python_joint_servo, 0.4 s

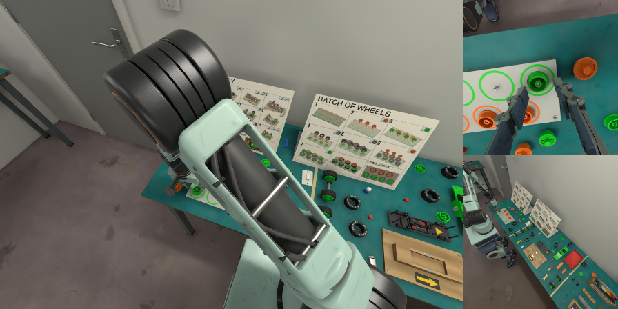R joints -73 47 -10 110 2 19 57, 260 416 52, 13 2 -99, -13 99 0, 46. Torso joints 402. Base. Camera -13 160 767, 53 20 -82, 35 -94 0
arm.servo_j([-1.273, 0.827, -0.173, 1.920, 0.041, 0.334, 0.987])
arm.gripper.move(0.046)
torso.move(0.402)
base.move(0.000, 0.000, 0.000)

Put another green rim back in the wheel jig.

arm.servo_j([-1.165, 0.903, -0.133, 1.610, 0.067, 0.585, 0.945])
